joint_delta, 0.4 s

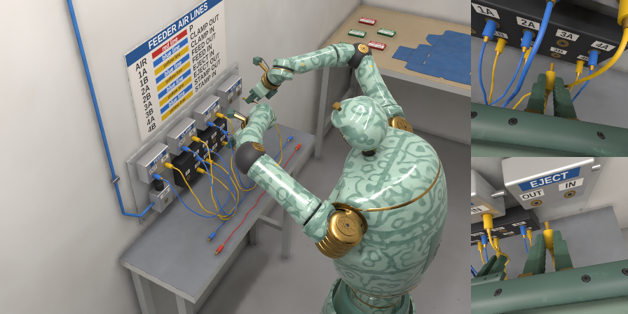R joints 140 42 -110 103 -122 84 -141, 620 -212 276, 62 -3 -78, -3 -100 1, 13. L joints 126 -4 -111 79 -125 81 -114, 621 -67 168, 62 1 -79, 3 -100 1, 13. Torso joints 227. Base. Camera -121 1106 1311, 40 -64 -66, -86 -51 -3

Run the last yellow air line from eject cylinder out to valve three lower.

R454467502447489457504487 L413466462417457426513487 B500500500
